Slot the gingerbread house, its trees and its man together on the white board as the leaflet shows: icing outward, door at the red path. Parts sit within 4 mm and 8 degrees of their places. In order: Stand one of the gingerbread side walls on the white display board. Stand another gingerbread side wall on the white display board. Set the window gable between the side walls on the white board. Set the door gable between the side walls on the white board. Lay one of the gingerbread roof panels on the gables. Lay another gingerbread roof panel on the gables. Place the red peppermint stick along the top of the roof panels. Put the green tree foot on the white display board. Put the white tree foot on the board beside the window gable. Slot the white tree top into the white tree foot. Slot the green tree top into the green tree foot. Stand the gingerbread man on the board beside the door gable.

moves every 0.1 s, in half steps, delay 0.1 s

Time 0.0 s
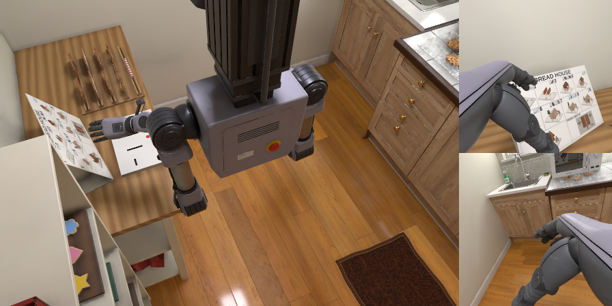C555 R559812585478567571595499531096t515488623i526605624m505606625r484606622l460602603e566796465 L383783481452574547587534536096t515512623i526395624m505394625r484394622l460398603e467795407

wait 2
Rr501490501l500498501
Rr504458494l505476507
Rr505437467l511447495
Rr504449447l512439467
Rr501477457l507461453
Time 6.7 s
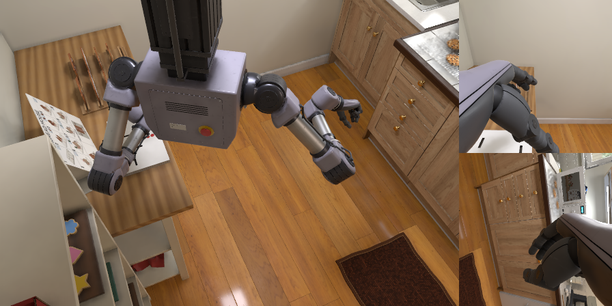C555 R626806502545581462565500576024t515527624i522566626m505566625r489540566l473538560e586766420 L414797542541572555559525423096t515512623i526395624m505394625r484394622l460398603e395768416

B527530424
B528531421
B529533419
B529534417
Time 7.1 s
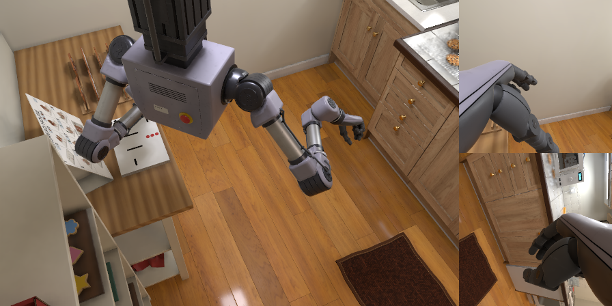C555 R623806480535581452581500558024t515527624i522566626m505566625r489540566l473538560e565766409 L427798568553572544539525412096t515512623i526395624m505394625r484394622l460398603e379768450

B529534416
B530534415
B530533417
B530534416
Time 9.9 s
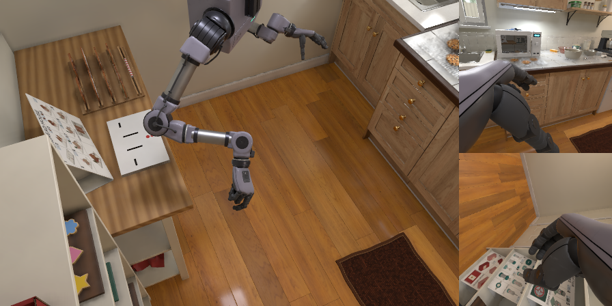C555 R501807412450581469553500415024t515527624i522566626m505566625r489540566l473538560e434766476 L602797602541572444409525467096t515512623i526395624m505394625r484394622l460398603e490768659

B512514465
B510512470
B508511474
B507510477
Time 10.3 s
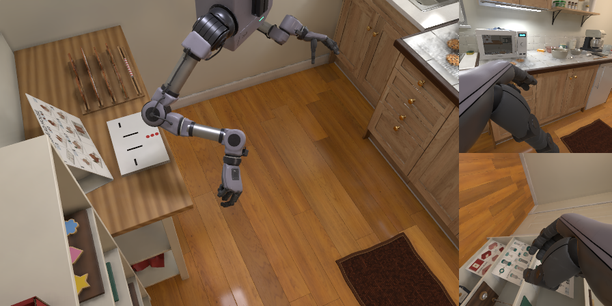C555 R492806415447581473545500411024t515527624i522566626m505566625r489540566l473538560e432766484 L610797595535572441406525476096t515512623i526395624m505394625r484394622l460398603e502768662

B506508481
B505506486
B504504490
B502502495
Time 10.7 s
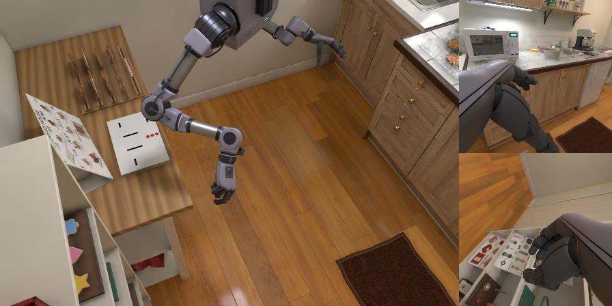C555 R487806418445580476539500408024t515527624i522566626m505566625r489540566l473538560e431766490 L616797590532572438405525481096t515512623i526395624m505394625r484394622l460398603e511768663

B500501497
B498500495
B497499489
B495498482
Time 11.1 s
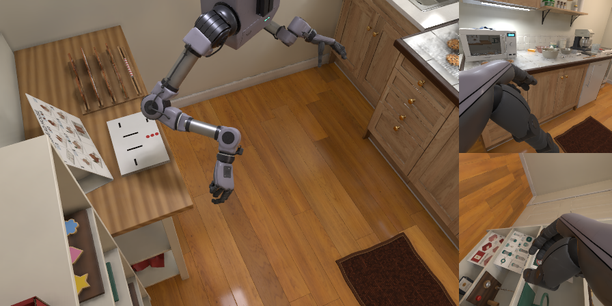C555 R485806419445580477538500407024t515527624i522566626m505566625r489540566l473538560e430766491 L616797589531572438405525483096t515512623i526395624m505394625r484394622l460398603e513768663

B494498475
B492498469
B490497462
B489496456
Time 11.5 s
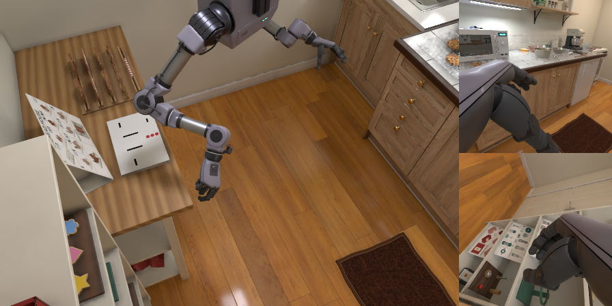C555 R471806422444580481531500405024t515527624i522566626m505566625r489540566l473538560e421766498 L614797582526572436404525490096t515512623i526395624m505394625r484394622l460398603e517768664

B487496450
B486496445
B484495440
B483495436
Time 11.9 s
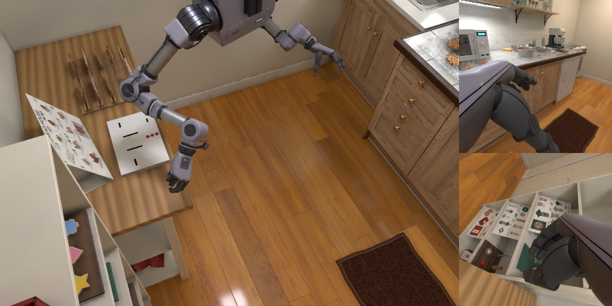C555 R443806432442581490517500401024t515527624i522566626m505566625r489540566l473538560e405766515 L609797569516572433403525504096t515512623i526395624m505394625r484394622l460398603e524768664

B482495433
B481495427
B480494424
B479494421
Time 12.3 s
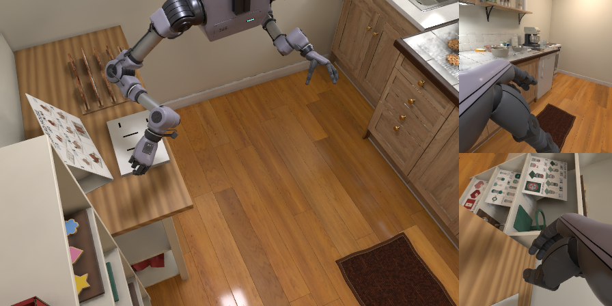C555 R402806456441581504493500400024t515527624i522566626m505566625r489540566l473538560e383766550 L595797551500572431407525527096t515512623i526395624m505394625r484394622l460398603e537768663

B479494421
B479494420
B479494419
B478494416
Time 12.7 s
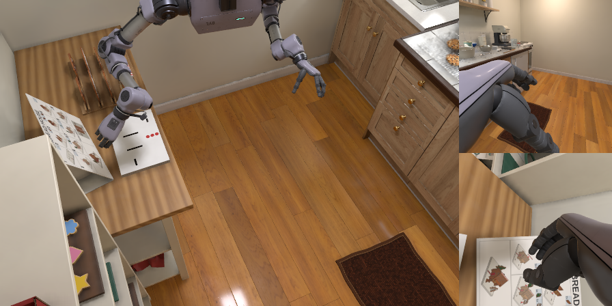C555 R371806486443581517472500404024t515527624i522566626m505566625r489540566l473538560e373766577 L580798537485572433415525546096t515512623i526395624m505394625r484394622l460398603e546768660

B478494418
B479494419
B479494419
B479495422
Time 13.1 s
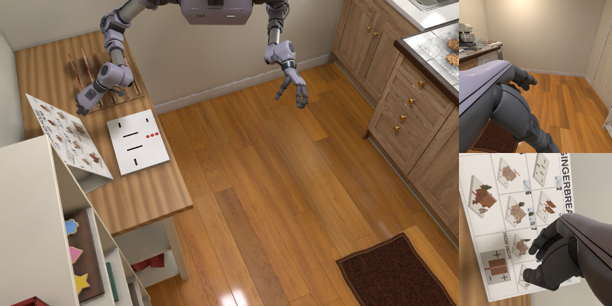C555 R340806536450581532445500416024t515527624i522566626m505566625r489540566l473538560e369766627 L555798524466572440432525569096t515512623i526395624m505394625r484394622l460398603e559768650

B480495424
B481494426
B481494429
B482495431
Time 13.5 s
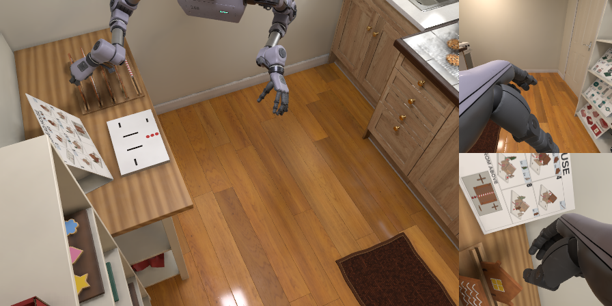C555 R328807575458581542430500429024t515527624i522566626m505566625r489540566l473538560e373766653 L536798520455572448447525581096t515512623i526395624m505394625r484394622l460398603e565768644

B484496437
B485495440
B486495446
B487496452
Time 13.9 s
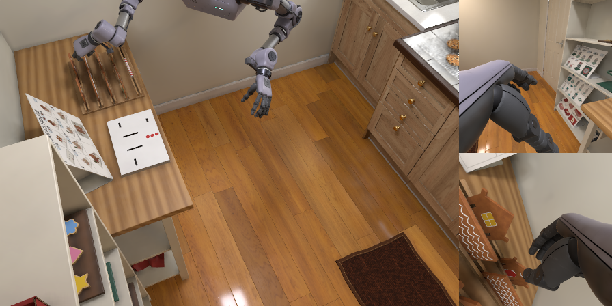C555 R324807615467581549417500445024t515527624i522566626m505566625r489540566l473538560e384766683 L517797519445572458464525590096t515512623i526395624m505394625r484394622l460398603e570768635

B488497457
B491497464
B492497469
B494498476
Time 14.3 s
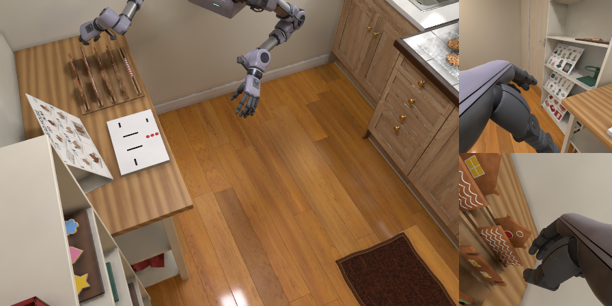C555 R326807642474581553410500456024t515527624i522566626m505566625r489540566l473538560e395766701 L505798521440572466477525594096t515512623i526395624m505394625r484394622l460398603e572768629

B496499483
B497499489
hold
hold
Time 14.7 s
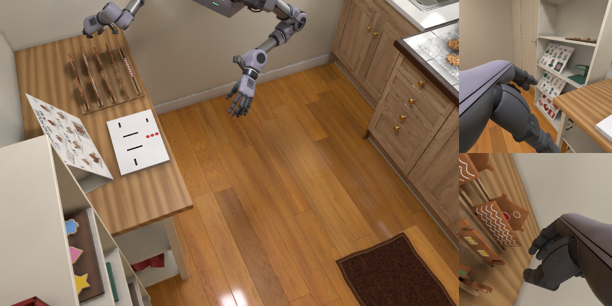C555 R328806653477580555408500462024t515527624i522566626m505566625r489540566l473538560e400766708 L499797523438572469482525595096t515512623i526395624m505394625r484394622l460398603e573768626

hold
hold
hold
R489500492500498500500
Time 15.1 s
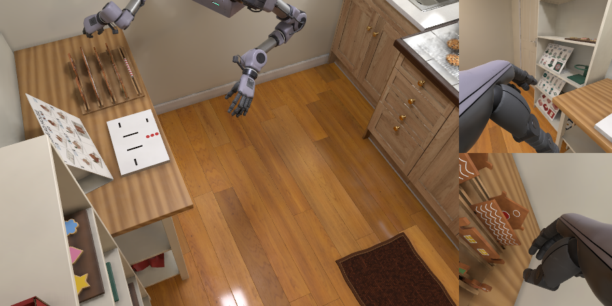C555 R328806653477580555408500462024t515527624i522566626m505566625r489540566l473538560e400766708 L499797523438572469482525595096t515512623i526395624m505394625r484394622l460398603e573768626

R477504482
R472518476500496500500
R474538478
R484558488
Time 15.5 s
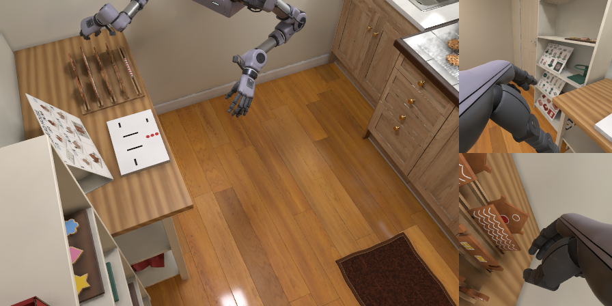C555 R324808650476580554408500460024t515527624i522566626m505566625r489540566l473538560e401772702 L499797522438572469482525595096t515512623i526395624m505394625r484394622l460398603e573768626

R495572495
R500572500
R500564502
R500550502
